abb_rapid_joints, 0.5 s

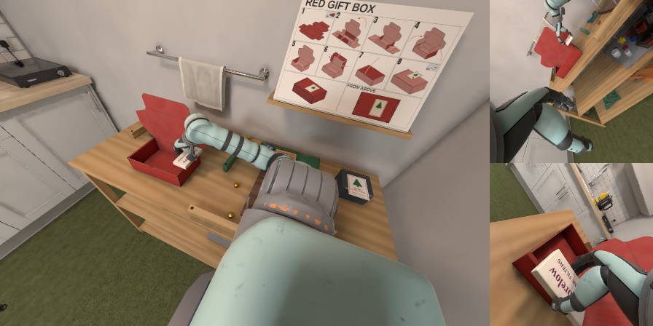R joints 7 52 7 117 67 -97 41, 441 -431 125, 0 -21 -98, 100 3 -1, 53, tips 12 6 105, 18 72 105, 3 72 105. L joints 38 46 -30 107 92 -75 -11, 482 132 122, 19 -7 -98, -28 95 -12, 63, tips 12 -2 104, 18 -77 106, 3 -78 105. Torso joints 285. Base. Head -66 44. Camera 69 -76 594, 23 -66 -72, -91 -41 8
T_ROB_R: MoveAbsJ [7.3,52.2,7.4,116.8,67.0,-97.3,41.1], vmax, fine, tool0;
T_ROB_R: g_MoveTo 53.4;
T_ROB_R: Set_thumb [12.5,5.8,104.6];
T_ROB_R: Set_index [17.7,71.6,105.5];
T_ROB_R: Set_middle [3.4,71.8,105.2];
T_ROB_L: MoveAbsJ [37.7,45.8,-29.9,107.0,92.5,-74.8,-10.8], vmax, fine, tool0;
T_ROB_L: g_MoveTo 63.3;
T_ROB_L: Set_thumb [12.5,-1.7,104.2];
T_ROB_L: Set_index [18.1,-77.4,105.5];
T_ROB_L: Set_middle [3.0,-77.8,104.9];
Set_torso [284.9];
Set_base [0.0,0.0,0.0];
Set_head [-66.0,44.1];

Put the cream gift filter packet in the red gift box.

T_ROB_R: MoveAbsJ [29.7,47.0,-3.2,88.8,60.9,-89.3,29.0], vmax, fine, tool0;
T_ROB_R: g_MoveTo 38.8;
T_ROB_R: Set_thumb [13.5,18.2,104.5];
T_ROB_R: Set_index [17.5,63.5,105.3];
T_ROB_R: Set_middle [3.4,66.3,104.4];
T_ROB_L: MoveAbsJ [37.5,45.8,-29.9,107.0,92.4,-74.7,-10.9], vmax, fine, tool0;
T_ROB_L: g_MoveTo 63.5;
T_ROB_L: Set_thumb [12.5,-1.4,104.1];
T_ROB_L: Set_index [18.0,-78.0,105.5];
T_ROB_L: Set_middle [3.0,-78.5,105.1];
Set_torso [285.8];
Set_head [-65.9,44.1];
